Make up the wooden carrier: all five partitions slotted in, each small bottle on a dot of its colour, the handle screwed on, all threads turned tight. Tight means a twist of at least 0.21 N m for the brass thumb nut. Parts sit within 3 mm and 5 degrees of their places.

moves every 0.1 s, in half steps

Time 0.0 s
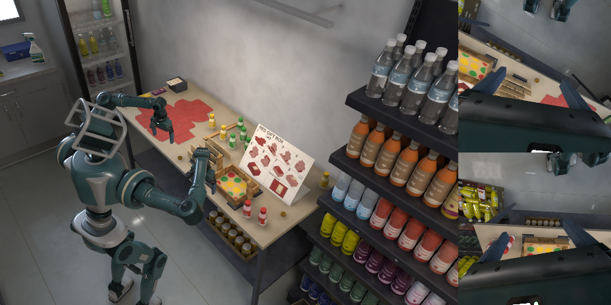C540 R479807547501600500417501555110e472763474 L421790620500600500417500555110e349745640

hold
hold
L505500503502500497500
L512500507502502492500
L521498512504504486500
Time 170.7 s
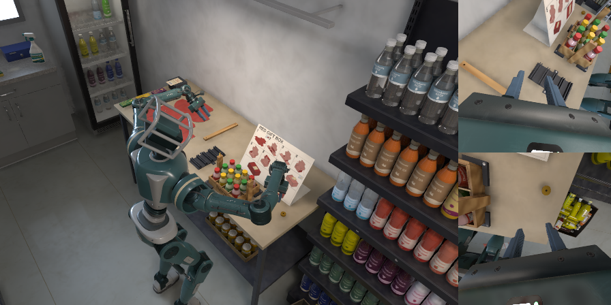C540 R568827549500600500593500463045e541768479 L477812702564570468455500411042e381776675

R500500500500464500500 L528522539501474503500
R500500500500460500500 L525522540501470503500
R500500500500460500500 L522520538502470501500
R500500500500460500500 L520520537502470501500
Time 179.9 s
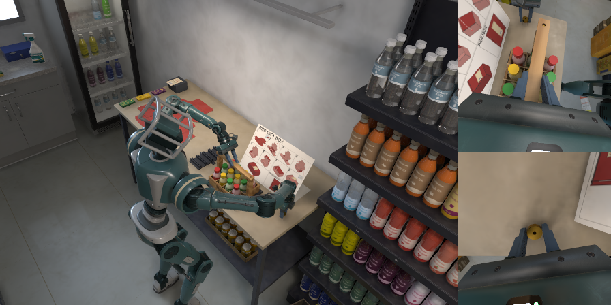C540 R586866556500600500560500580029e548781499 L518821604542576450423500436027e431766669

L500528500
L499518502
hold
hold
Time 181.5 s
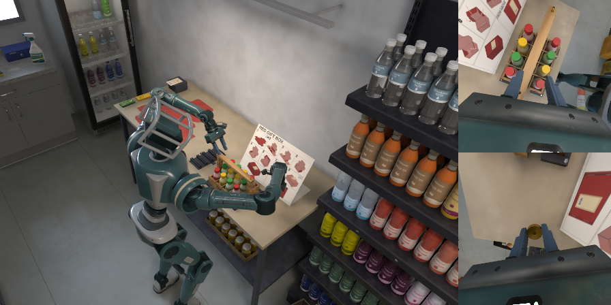C540 R571840564501600500542499591028e547771494 L499810620542585467438500422045e412755671

R433430535499474502500e496464514 L406534570512472519500
R433432535500474500500e495464516 L407542568514472520500
R432434537500474500500 L410546568513470521500
R429436538500474500500 L410550568510470522500
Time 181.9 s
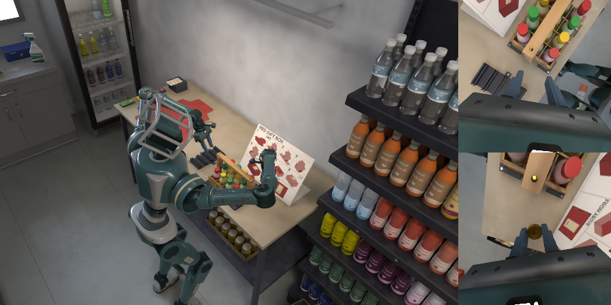C540 R557825572501600500524500597028e546764498 L480818634534592483456500410045e394756672

R427440538499478502500 L409552565509470524500e434520498
R427444538499480502500 L410554563509470524500
R434458533500484500500 L411556561507470523500e438544499
R449478528500488500500 L411560561505472524500e436560499
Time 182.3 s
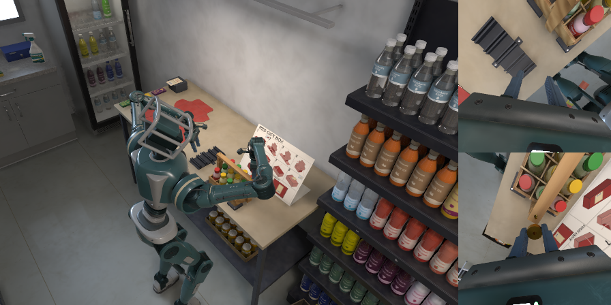C540 R542815579501600500510500599028e545758504 L461830648522597494476500403045e380763672

R467494518 L412562560505472524500e440562495
L415564559504474521500e440560488
L417564556502476520500e445556484
L418568554502478520500
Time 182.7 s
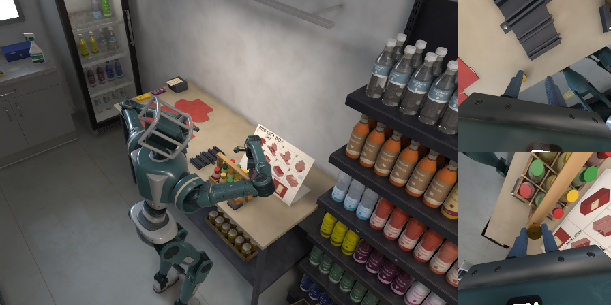C540 R539815581500600500509500600028e545757507 L443843660507600499495499400045e367776670

R502500501500498500500 L429564547502482517500
L448556534500486512500
R500500500 L470538520500492507500
L488516509
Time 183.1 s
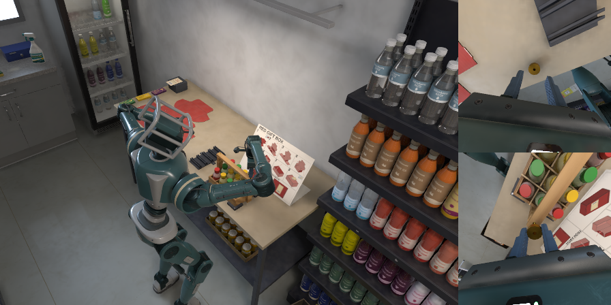C540 R539815581500600500508500600028e545757507 L434854666500600500504500400045e361780667

hold
hold
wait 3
L503500499
hold
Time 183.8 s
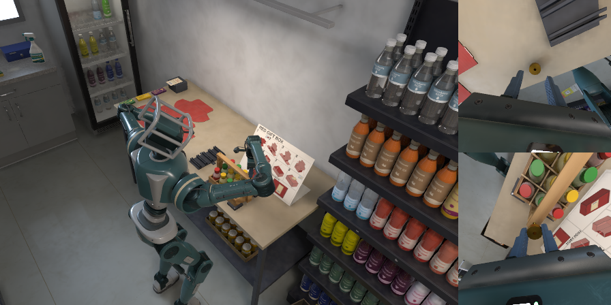C540 R539815581500600500508500600028e545757507 L434853666500600500503500400045e361780667

hold
hold
R500512500 L498512499500508500500
R501526498 L498526499500516500500
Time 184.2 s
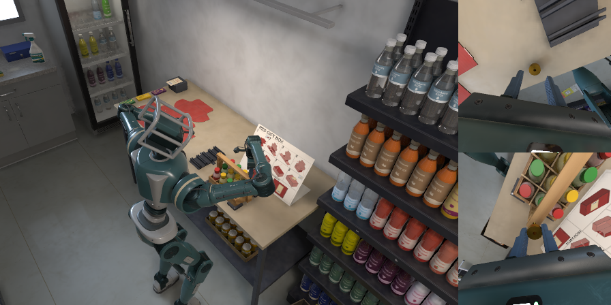C540 R539816581500600500508500600028e545757507 L434854666500600500502500400045e361780668

R501528498 L500538500500520500500
R501520498 L500544500500520500500
R500516500e501504498 L498546499500514500500e509514505
R500518500 L500540500
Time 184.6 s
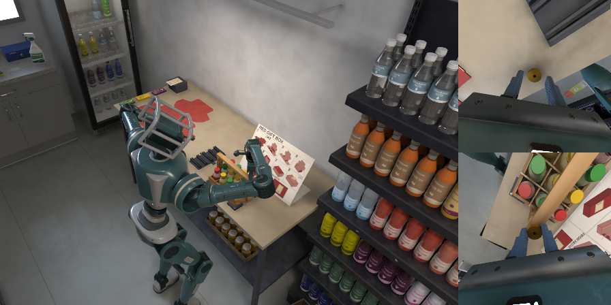C540 R540820581500600500508500600028e546759507 L434862666500600500489500401045e364782669

L499524502
hold
L500502500
L500500500500500500460
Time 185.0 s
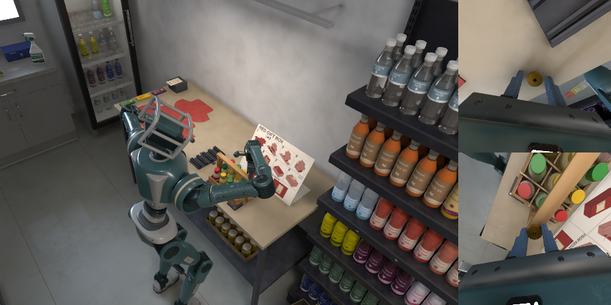C540 R540822581500600500508500600028e546759507 L434866666500600500488500401045e364783669

L500500500500500500460
L500500500500500500460
hold
hold
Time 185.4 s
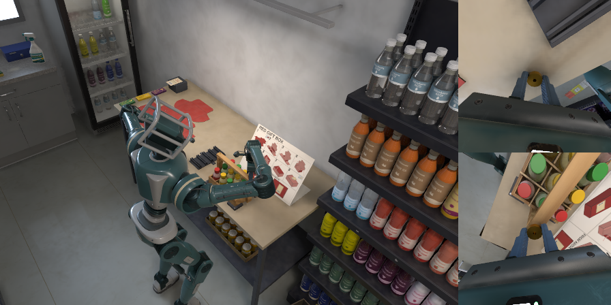C540 R540822581500600500508500600028e546759507 L434866666500600500488500401028e364783669

hold
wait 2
L506466497500494500500
L514432492500486500500
L533412482500478500500
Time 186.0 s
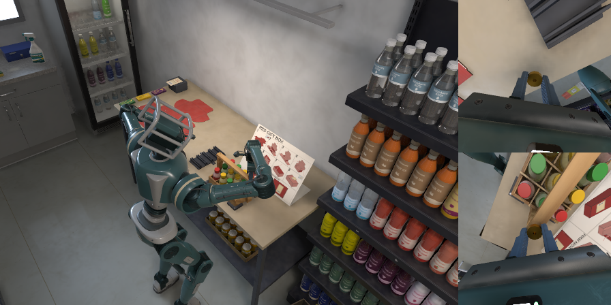C540 R540822581500600500508500600028e546759507 L436857665500600500495500400028e363782669

L551410472500470500500
L565412464500464500500
L572420461500462500500e575458525
L574430460500460500500
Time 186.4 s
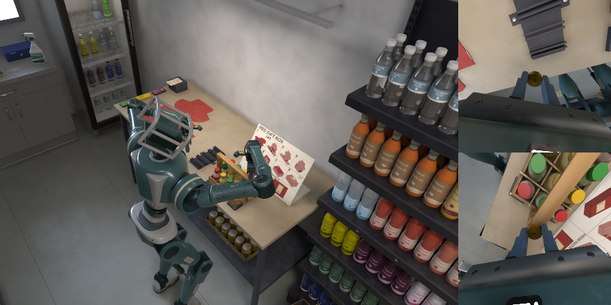C540 R540822581500600500508500600028e546759507 L447841658500600500517500401028e374776673

L574438460500460500500
L575444458500460500500
L576448457500460500500
L579450456498460499500e590456497
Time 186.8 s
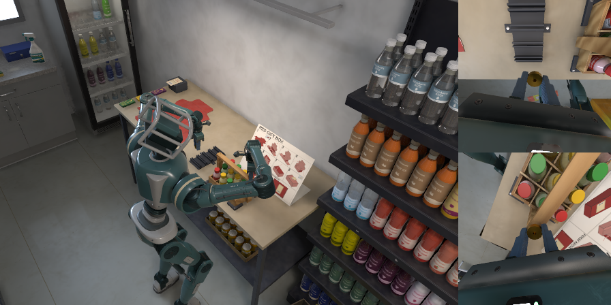C540 R540822581500600500508500600028e546759507 L463829649500600500545501411028e393767676

L579452456499460497500
L585452454501460498500
L588454452500460500500
L592458449500464500500
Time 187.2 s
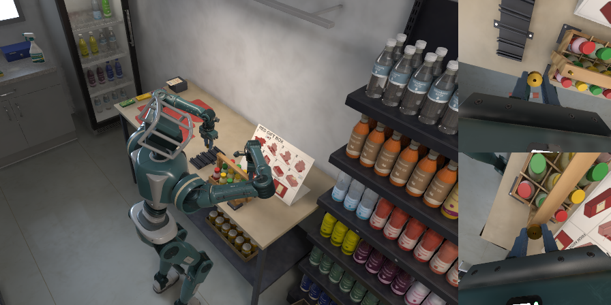C540 R540822581500600500508500600028e546759507 L483818638500600500571500430028e413759672

L590466448501468498500
L576482457501476498500
L555498469498482499500
L527504486
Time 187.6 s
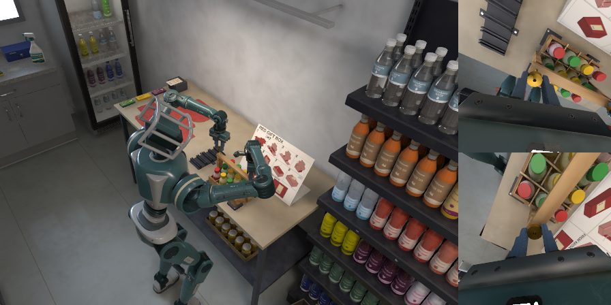C540 R540822581500600500508500600028e546759507 L496815630500600500581500441028e430755665

L509502496
L502500501501500498500
hold
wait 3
L499500502
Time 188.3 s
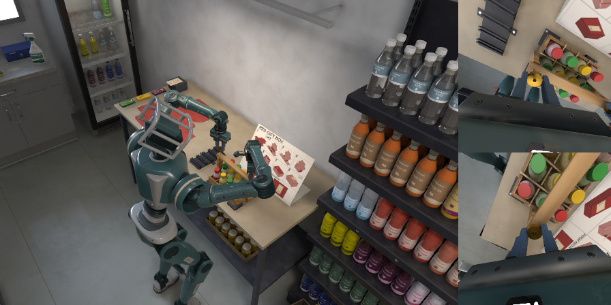C540 R540822581500600500508500600028e546759507 L498815629500600500582500442028e431755665

L498500503
hold
hold
hold
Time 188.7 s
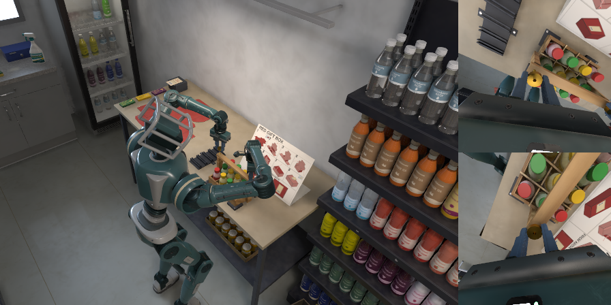C540 R540822581500600500508500600028e546759507 L497815630500600500582500442028e431755665

L500514500e500498500
L498526499
L498526499
L500520500
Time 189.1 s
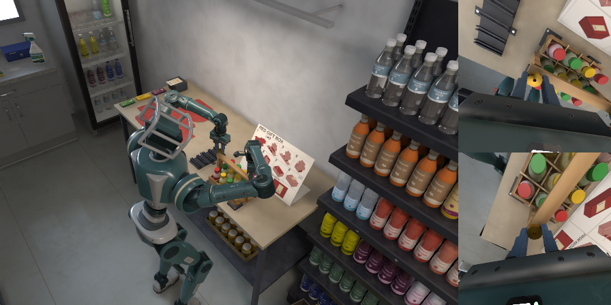C540 R540822581500600500508500600028e546759507 L497819630500600500582500442028e431756665

L500518500
L500518500
L500512500
hold
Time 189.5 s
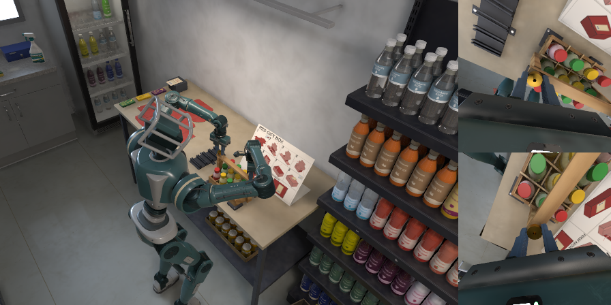C540 R540822581500600500508500600028e546759507 L497822630501600500582499442028e431757665

hold
R500504500500544500500 L500502500500544500500
R500504500500586500500 L500502500500590500500
R500504500500606500500e496488502 L500502500500610500500
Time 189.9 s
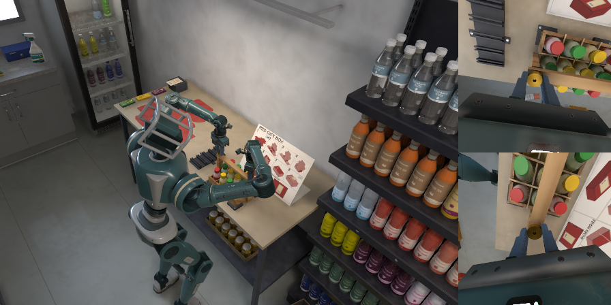C540 R540822581500600500545500589028e546759507 L497822630501600500552500415028e432759666

R500504500500608500500 L500502500500612500500
R500504500500608500500 L500502500500612500500
R500504500500608500500e495486501 L500502500502612501500e503512502
R500504500500608500500 L500502500502610501500
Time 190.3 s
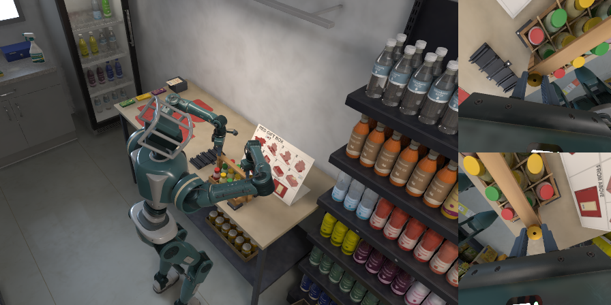C540 R540822581500600500591500542028e545756507 L497822630501600500485500401027e432762667

R500504500500610500500 L500502500499612502500
R500502500500610500500e494484503 L501502498499612502500
R500502500500608500500 L501502498502612501500
R500502500498608499500 L499502497500612500500e502508501
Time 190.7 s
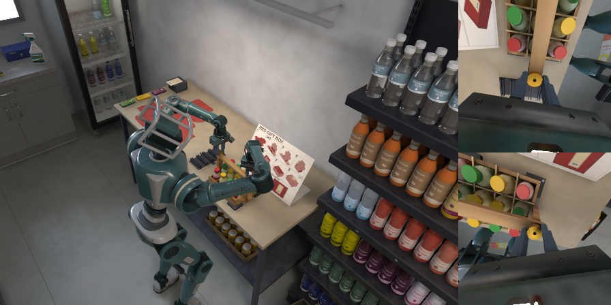C540 R540822581500600500590500456027e543753508 L497822630501600500413501451027e432766668

R500502500498608499500 L499502497501612503500
R500502500500608500500 L499502497502610501500
R500502500500608500500e490478506 L499502497500610500500
R500502500498608499500 L499502497499612502500
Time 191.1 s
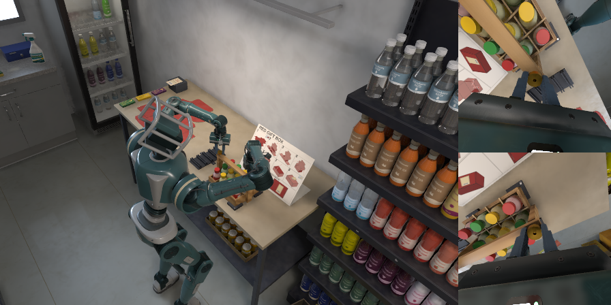C540 R540822581500600500534500406027e542749508 L497822630501600500404501528027e432768668

R500502500498608499500 L499502497499612502500
R500502500498606499500e501500503 L499502497499610502500
R500502500498606499500 L499502497501612503500
R500502500498606499500e502502501 L499502497502612501500e502504501
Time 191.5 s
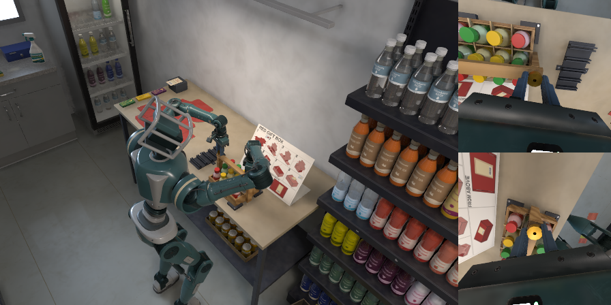C540 R540822581500600500458500409027e541748509 L497822630501600500454501589027e433770669

R500502500498608499500e502502501 L498502499499612502500
R500502500498608499500 L498502499501610503500
R500502500498600499500 L498502499502604501500
R500502500498564499500 L498502499502566501500
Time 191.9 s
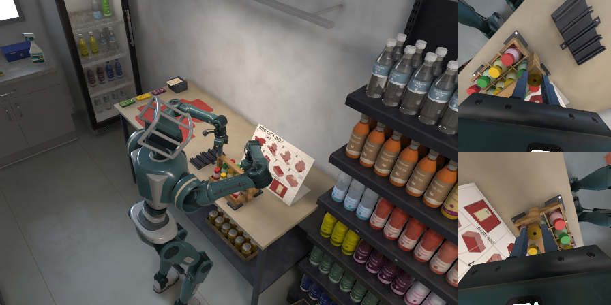C540 R540822581500600500411500454027e541747509 L497822630501600500520500598027e433772669

L498502499502526501500
R500502500500504500500
hold
hold
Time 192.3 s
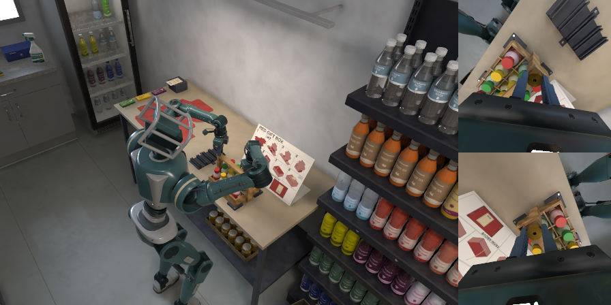C540 R540822581500600500406500465027e541746509 L497822630501600500531500595027e433772669

R500502500498498499511 L498502499502500501511
hold
hold
R500500500500500500500 L500500500500498500500
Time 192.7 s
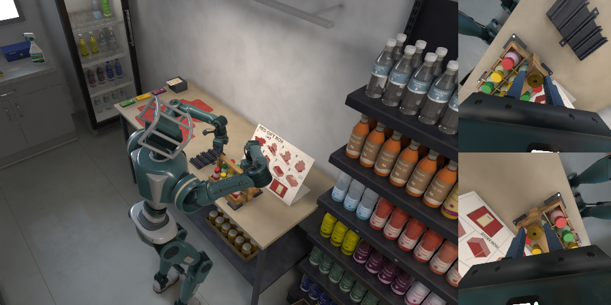C540 R540822581500600500407500464038e540746509 L497822630500600500532500595038e433772669

R500500500500494500500 L500500500500492500500
R500500500500456500500 L500500500500456500500
R500500500500416500500 L500500500500416500500
R502500501500396500500 L500500500500396500500e498488499
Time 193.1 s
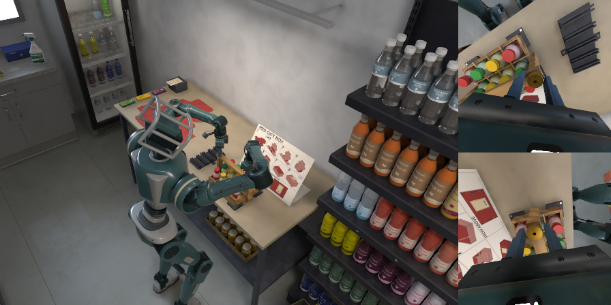C540 R540822581500600500428500431038e541748509 L497822630500600500492500600038e433772669

R500500500499392502500 L500500500500392500500
R500500500499392502500e506516497 L502500501500390500500
R500500500500392500500 L500500500500392500500
R499500502502392501500 L500498500500392500500
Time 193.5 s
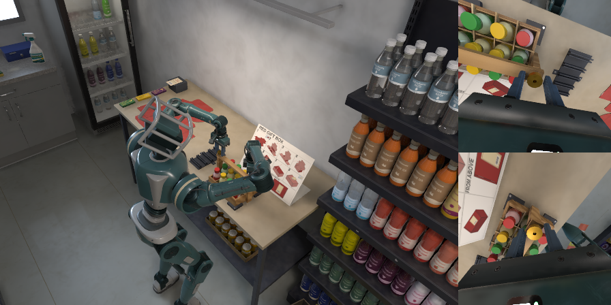C540 R540822581500600500498500400038e543752508 L497822630500600500424500565038e433770668

R500500500500390500500 L500500500501392498500e499484497
R500500500500390500500 L500500500501390498500
R500500500499392502500e504510498 L500500500500392500500
R500500500499392502500 L499500502500392500500
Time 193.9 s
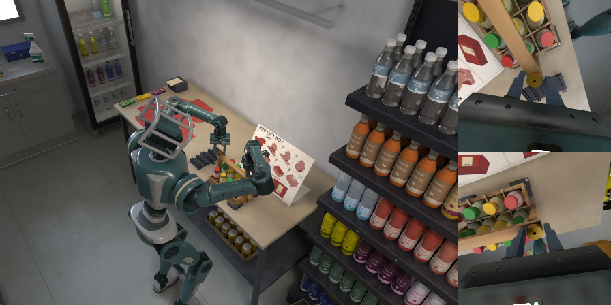C540 R540822581500600500569500428038e544755507 L497822630500600500400500492038e432767668

R500500500500392500500 L500500500500392500500
R500500500500392500500 L500500500499390497500e497484498
R500500500500390500500 L500500500501390498500
R500500500502390501500e503510499 L500500500500392500500
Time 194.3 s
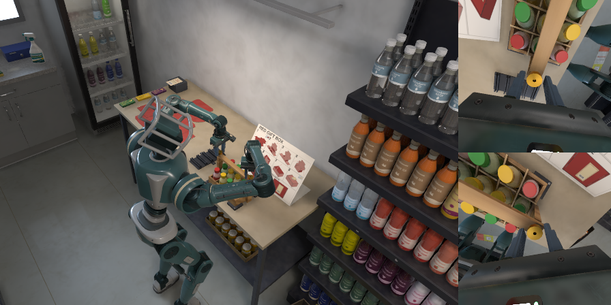C540 R540822581500600500599500488038e546758507 L497822630501600500428501430038e432764667

R500502500500392500500 L500500500498392499500
R500500500500392500500 L500500500500392500500
R500500500499392502500 L500500500500392500500
R500500500499392502500e503508499 L500500500500392500500e499482495
